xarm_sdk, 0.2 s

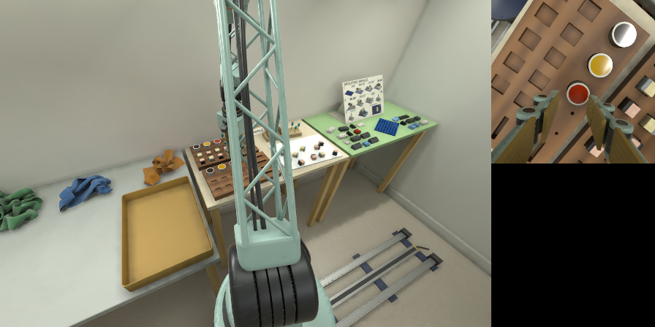R 384 -546 96, 0 -1 -100, 98 -18 0, 46. Base. Camera 15 135 738, 31 -68 -67, -91 -41 0
arm.set_servo_cartesian([384.1, -546.2, 96.1, 179.8, 0.7, 79.7])
arm.set_gripper_position(220)
base.move(0.0, 0.0, 0.0)

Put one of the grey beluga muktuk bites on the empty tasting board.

arm.set_servo_cartesian([342.2, -575.0, 100.1, 180.1, 0.3, 72.7])
arm.set_gripper_position(177)
base.move(-0.1, 0.0, 0.0)
